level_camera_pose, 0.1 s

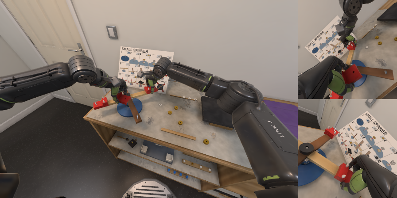R 8 398 509, 0 100 -1, -39 1 92, 26, tips 15 19 124, 15 74 125, 6 45 63, -10 42 56, -22 41 51. L -137 338 365, 1 100 0, -43 0 -90, 26, tips 14 -18 124, 15 -73 125, 6 -45 63, -10 -43 56, -22 -42 51. Base. Head 3 44. Camera 517, 0 69 72, 100 0 0
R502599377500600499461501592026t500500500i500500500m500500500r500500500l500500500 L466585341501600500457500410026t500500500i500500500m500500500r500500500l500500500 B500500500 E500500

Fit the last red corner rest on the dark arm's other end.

R502600377500600499461501592010t502521496i503479495r499499500 L466585341501600500457500410011t502479496i503521494m500501500r500501500
